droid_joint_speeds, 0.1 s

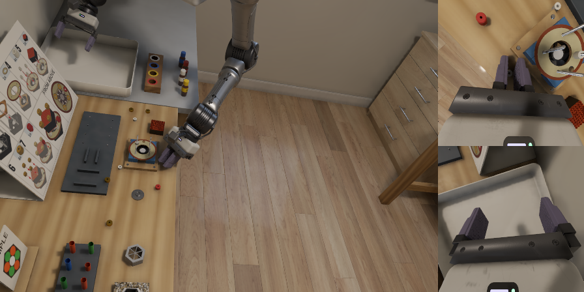R joints -62 -5 12 136 39 -33 124, 145 -258 927, 72 12 -68, 33 -92 19, 94. L joints -30 3 8 112 28 -46 147, 303 261 823, 62 -20 -76, -30 -95 0, 14. Torso joints 586. Base. Camera 930 567 1657, -68 -18 -71, -47 85 23

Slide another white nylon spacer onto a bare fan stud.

[0.00, 0.00, 0.00, 0.00, 0.00, 0.00, 0.00, 0.00, 0.00, 0.00, 0.00, -0.01, 0.00, 0.01, 0.00, 0.92, 0.000, 0.000, 0.000, 0.00]
